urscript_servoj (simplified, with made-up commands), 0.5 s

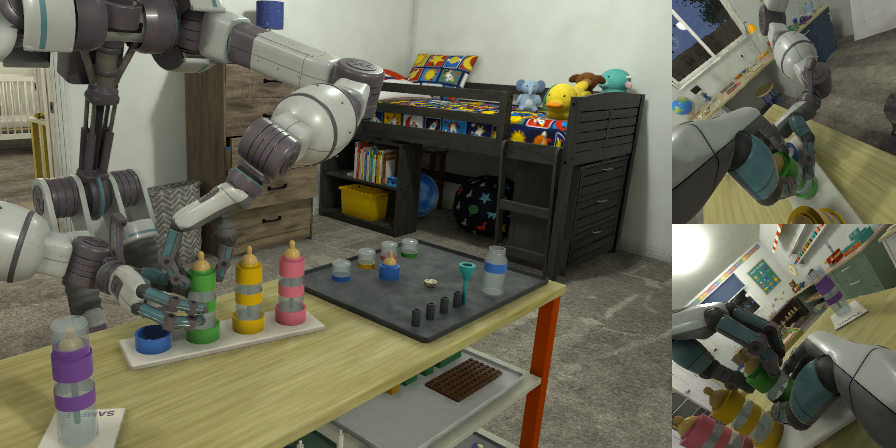R joints 37 55 -69 116 125 50 7, 591 -144 75, 64 72 -25, 75 -66 -1, 42, tips 21 27 153, 29 89 154, 6 90 154. L joints 94 22 -95 92 105 -55 -55, 590 -137 130, 0 0 -100, 42 91 0, 38, tips 22 -29 153, 29 -86 154, 5 -88 154. Torso joints 500. Base. Camera 1442 -705 509, -66 70 -27, 72 69 4
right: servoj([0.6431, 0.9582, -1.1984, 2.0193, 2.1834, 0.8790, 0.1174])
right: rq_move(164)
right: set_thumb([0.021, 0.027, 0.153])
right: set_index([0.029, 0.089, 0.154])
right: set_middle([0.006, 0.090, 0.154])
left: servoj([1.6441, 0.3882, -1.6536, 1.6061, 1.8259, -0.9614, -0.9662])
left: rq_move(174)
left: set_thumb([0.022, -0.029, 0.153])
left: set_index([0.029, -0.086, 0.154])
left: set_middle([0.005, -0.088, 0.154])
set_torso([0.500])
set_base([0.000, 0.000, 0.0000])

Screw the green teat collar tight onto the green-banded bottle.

right: servoj([0.6414, 0.9577, -1.1988, 2.0157, 2.1765, 0.8761, 0.1242])
right: rq_move(196)
right: set_thumb([0.023, 0.062, 0.142])
right: set_index([0.029, 0.066, 0.148])
right: set_middle([0.006, 0.076, 0.150])
left: servoj([1.6351, 0.2301, -1.6166, 1.3753, 1.9743, -1.3929, -1.5931])
left: rq_move(205)
left: set_thumb([0.025, -0.063, 0.142])
left: set_index([0.029, -0.063, 0.147])
left: set_middle([0.006, -0.074, 0.150])
set_base([0.000, 0.000, -0.0003])
